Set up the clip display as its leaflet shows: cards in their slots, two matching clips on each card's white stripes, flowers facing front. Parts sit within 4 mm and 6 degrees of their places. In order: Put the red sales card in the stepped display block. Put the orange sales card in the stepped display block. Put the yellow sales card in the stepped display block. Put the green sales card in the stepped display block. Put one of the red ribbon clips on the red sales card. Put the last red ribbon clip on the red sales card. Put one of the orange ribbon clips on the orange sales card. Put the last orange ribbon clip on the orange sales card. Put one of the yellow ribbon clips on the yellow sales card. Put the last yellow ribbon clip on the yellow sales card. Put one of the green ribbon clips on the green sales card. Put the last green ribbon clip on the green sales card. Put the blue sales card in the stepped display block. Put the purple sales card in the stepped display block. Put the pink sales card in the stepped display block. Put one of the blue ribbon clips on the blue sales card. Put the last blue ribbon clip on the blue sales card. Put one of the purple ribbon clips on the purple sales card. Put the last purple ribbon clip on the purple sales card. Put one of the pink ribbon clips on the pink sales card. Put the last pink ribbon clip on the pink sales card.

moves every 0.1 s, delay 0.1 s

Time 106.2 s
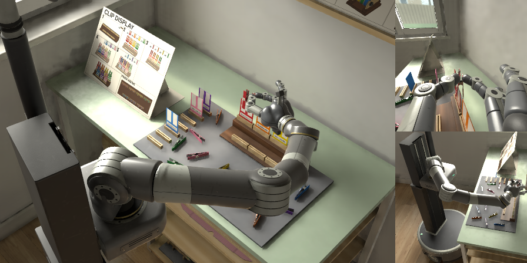C543 R549787600456514588590508544003t500486675i530594676m500513678r470594676e541741456

hold
hold
hold
Rt500504499m500494498
R500500500501500501500t500501500m500499500
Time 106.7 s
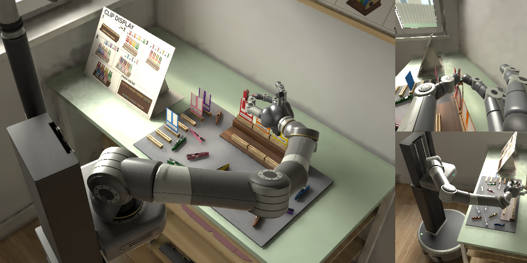C543 R550788600456514588590508544003t500486675i530594676m500513678r470594676e541741456

Rt500499500m500501500
R500500500500500500500t500498499m500502499
R500499500t500497499m500501498
Rt500493500i500509496m500506499r500509496
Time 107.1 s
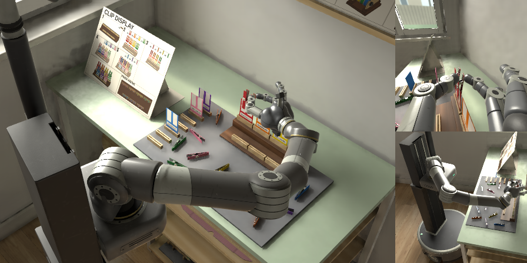C543 R550788600456513589590509544010t500483676i530594676m500517679r470594676e541742456

Rt500491500i500517491m500507499r500519489
Rt500494500i500520488m500505500r500520489
R501498499t500497500i500519487r500519488
R502496497i500513490r500512491
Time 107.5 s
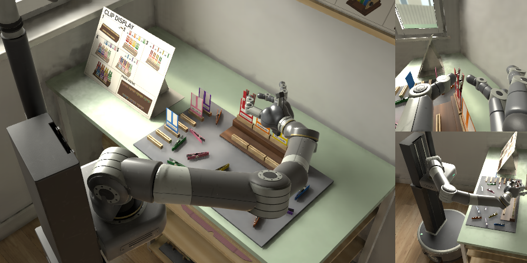C543 R549787600456514589590509544023t500476675i530609669m500523677r470611668e541742456

R502491493499500500500i500508493r500507494
R502486490497500500500i500503497r500505496
R502483483493500500500i500505496
R502483476488500501500i500505496r500503497
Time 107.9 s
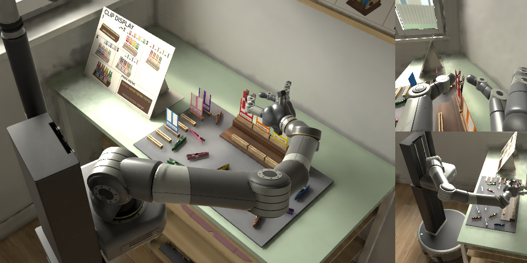C543 R550784597456515588590509543024t500475675i530619662m500523678r470621660e540737454

R501485469483501501500i500505496
R499489466479501501500
R499491463477502501500i500501499
R500492462476502501500
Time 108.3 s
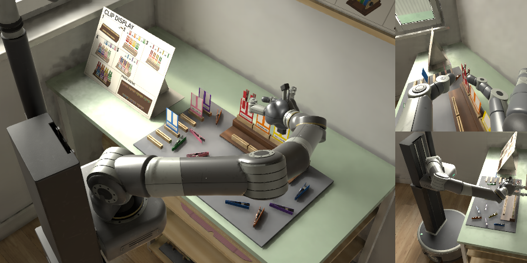C543 R551778584457535583590521538024t500475675i530624657m500523678r470624657e534713450

R500496461476503500500
R499501461476504500500
R499510461476505499500
R500518461476505498500
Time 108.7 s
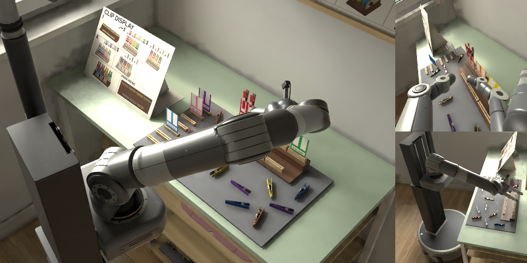C543 R551777567461562568592533522024t500475675i530625657m500523678r470624657e521688453

R499524462477506498500
R499528462477507497500
R499530461477507496500e485483521
R499530462477507496500
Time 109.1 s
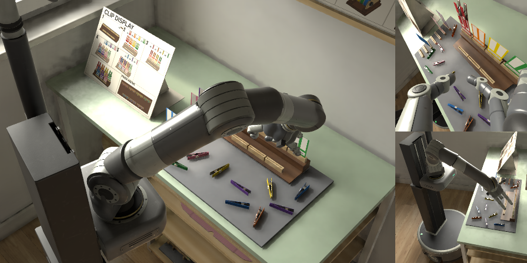C543 R550787549469583547594535500024t500475675i530625657m500523678r470624657e512675461

R499531462477508495500
R499531462478509493500
R499531462478509492500
R499530462478509492500
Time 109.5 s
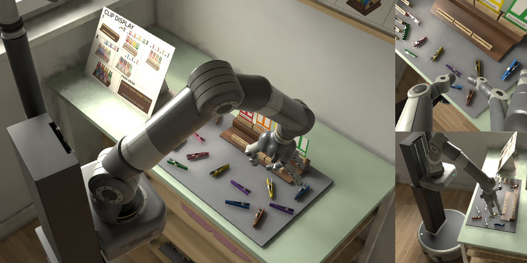C543 R550801532480596521594525478024t500475675i530625657m500523678r470624657e506669471

R499529465480509492500
R499526469482508492500
R499519477487505493500
R499512487492503495500
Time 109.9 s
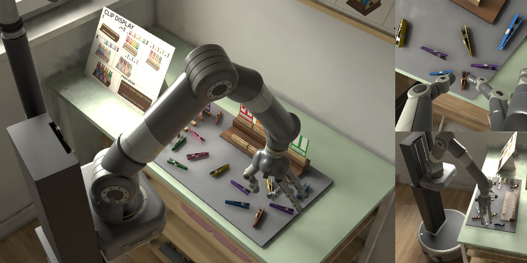C543 R550814515491599495591506460024t500475675i530625657m500523678r470624657e505668483

R499506493495501498500
R500503497497500499500
hold
hold
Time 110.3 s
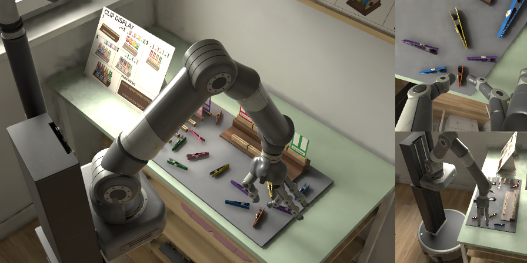C543 R550817511495599487590499457024t500475675i530625657m500523678r470624657e504669488

hold
R500504500
R500508500500499500500
R500512500
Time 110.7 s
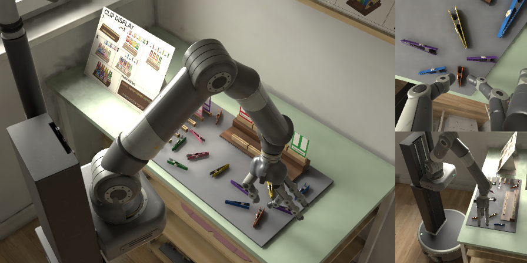C543 R550818511496599487590498457024t500475675i530625657m500523678r470624657e505669488

R500514500500499500500
R500514501
R499512501
R500507500
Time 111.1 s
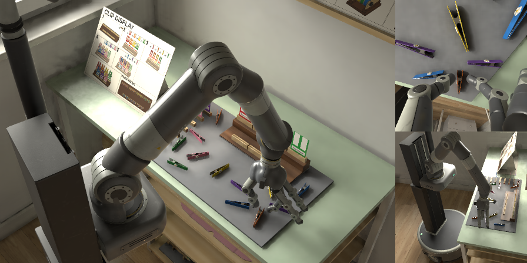C543 R550824511495599486591499458024t500475675i530625657m500523678r470624657e508673490

R500504499
hold
R500501500
Rt500500501
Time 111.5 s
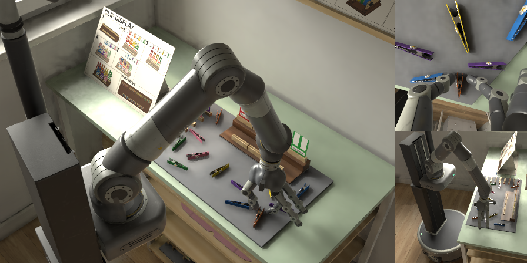C543 R550826511496599487591498458024t500475675i530625657m500523678r470624657e509674491

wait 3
Rt500504500m500497500
R499501500t500505500m500496500
hold
Rt500505500m500496501
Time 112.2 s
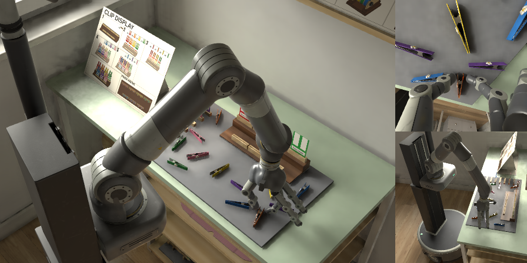C543 R550826511495599487591499458020t500477676i530625657m500521678r470624657e509674490

Rt500505500m500496501
R501502499500500499500t500506499m500496500
R501502499t500506500m500494500
Rt500507500m500494500
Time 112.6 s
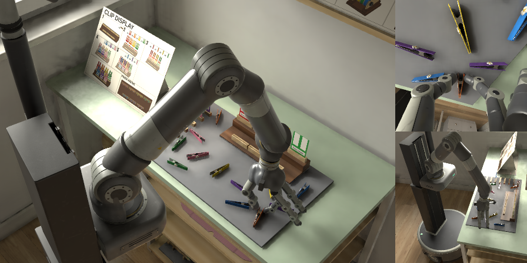C543 R549826512495599487591499459014t500479677i530625657m500516678r470624657e509673490

R501499499t500504498m500495498
R501496499t500512494i500496503m500484492r500495504
R501487501500499500500t500519491i500493506m500473485r500493506e495494493
R501478504502499501500t500520490i500493506m500470483r500492506
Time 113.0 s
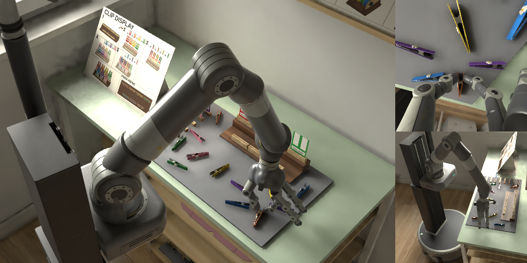C543 R549825511496599487591498459009t500482676i530624658m500514678r470623658e508673490

R502472513507497504500t500516493i500492506m500476488r500492506
R503470523512493507500t500513495i500492506m500481491r500492506
R504469530516491508500t500515494i500492506m500478489r500492505
R504470534520491509500t500517492i500492505m500475487r500492505
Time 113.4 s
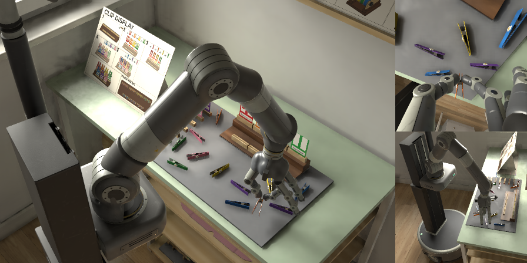C543 R550813517491600496593507464003t500485675i530614665m500511676r470613666e505669482

R505471536521491509500t500518492i500492505m500473486r500492505
R505472536522490508500i500493504r500492505
R505471536522491507500i500492504r500492505
R505471536523491506500r500492504e516517470
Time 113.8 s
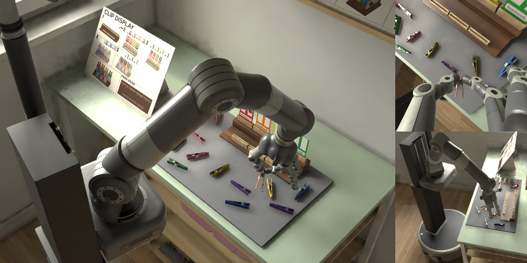C543 R552800533479595523595525483003t500485675i530605672m500511676r470604672e508670470

R504471536523492505500i500494503e518521470
R504472536524492505500i500495502e519523473
R504472537524493504500e520526477
R505473537524494503500
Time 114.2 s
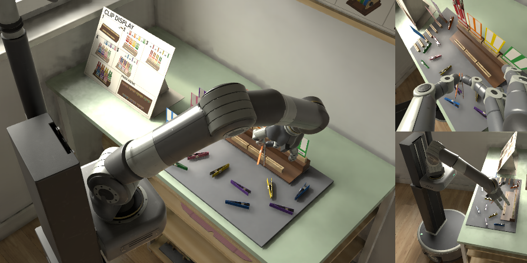C543 R553787549468581548594534506003t500485675i530597675m500511676r470596676e515678459

R504476536524494502500
R504480536525494502500
R504486537525495501500
R505492537525497501500
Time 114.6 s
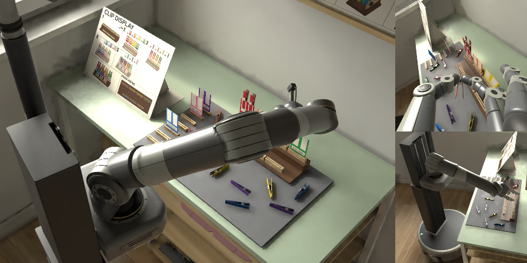C543 R555776566459559569591531527003t500485675i530595676m500511676r470596676e524692452

R504495537525498500500
R503496537525498500500
R503499535523499500500
R503503530520500500500
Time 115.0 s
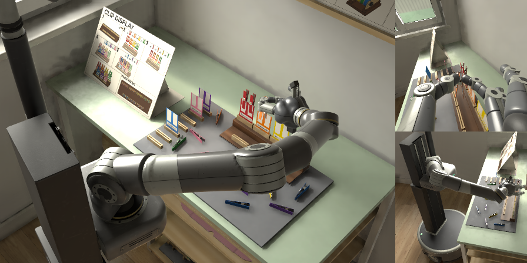C543 R557773582455532584589518541003t500485675i530595676m500511676r470596676e534714450

R502506520513501500500
R500509509506501500500
R499506503503501500500t500515493i500499501m500476488r500498501
R500503501t500510496i500498501m500484493r500497501
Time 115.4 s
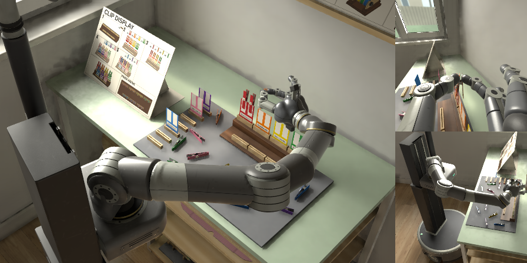C543 R558774591455515588589509544003t500485675i530595676m500511676r470596676e539731452

Rt500507498m500489496
Ri500499500
Rt500507497r500501500
Ri500501500
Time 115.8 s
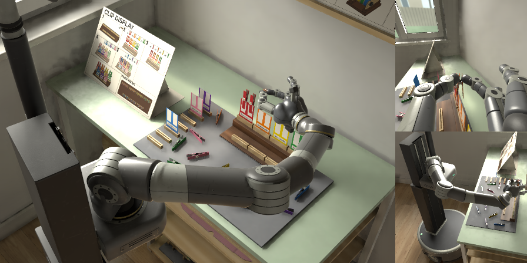C543 R558775591455514588590509544004t500484675i530593677m500511677r470593677e539732451

R500501500
R500505500
R500510500
R500516500
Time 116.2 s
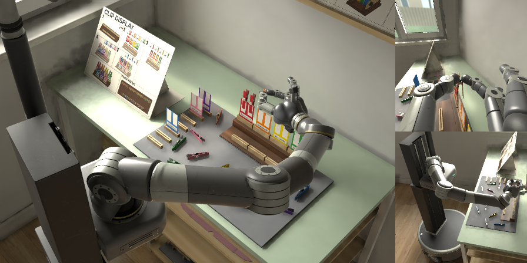C543 R558776591456514588590509544004t500484675i530594677m500512677r470594677e539733452

R500520500
R500520500
R500517500
R500512500
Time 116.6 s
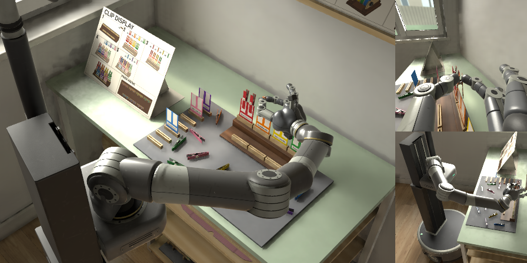C543 R558784591455514588589509544004t500484675i530594677m500512677r470594677e540738453

R500507500
R500503500
hold
hold
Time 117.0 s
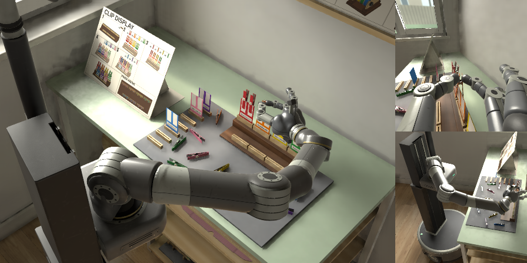C543 R558788591455514588589509544004t500484675i530594677m500512677r470594677e540740453

hold
Rt500504499m500494498
Rt500501500m500499500
Rt500498500m500501500
Rt500498499m500501499
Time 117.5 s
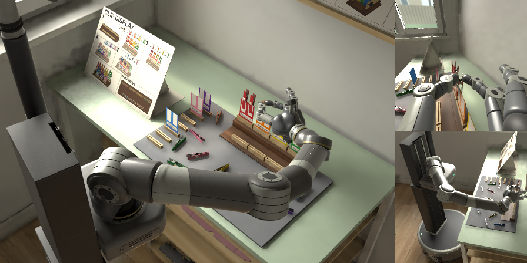C543 R558788591455514588590509544008t500483676i530594677m500515678r470594677e540740453

Rt500497499m500501498
Rt500494500i500509496m500506499r500509496
Rt500493500i500517491m500508500r500517491
Rt500496501i500517490m500506501r500517490
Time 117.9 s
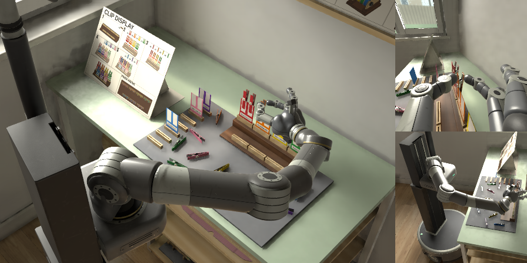C543 R558788591455514588590509544017t500478675i530599675m500518677r470599675e540740453

R501498498i500515490r500515490
R502494496i500513490r500513490
R502488495499500499500i500512491r500511491
R500482496497500498500r500508494
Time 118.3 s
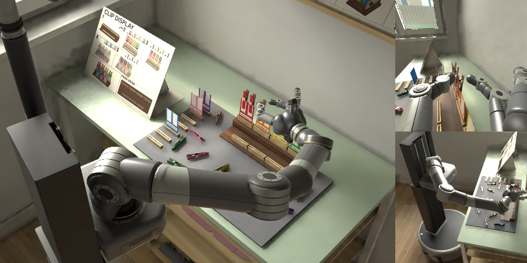C543 R558786590456514589590509544024t500475676i530618662m500523678r470618662e540739452

R493479503493500496500i500504496e496467500
R487481509488500494500e494455507
R481487514484500491500i500501499
R479492516482500490500r500501499
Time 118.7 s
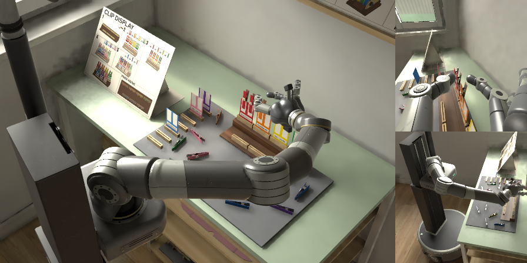C543 R555778592457529586590508542024t500475676i530624657m500523678r470623658e538725453

R478495517481500490500r500502498
R477497518480500489500
R477497518481500489500
R478496518481499489500
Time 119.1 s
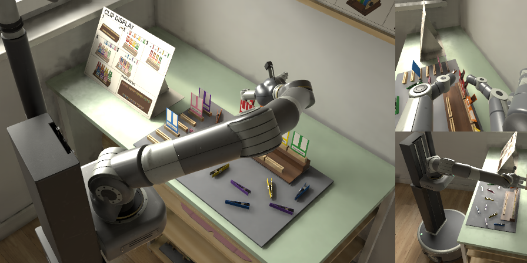C543 R545777600464558573591506540024t500475676i530625657m500523678r470623659e531699467

R478497518480499489500
R478498519480500489500
R478502518481500489500e465473548
R478506517482500489500e469483546
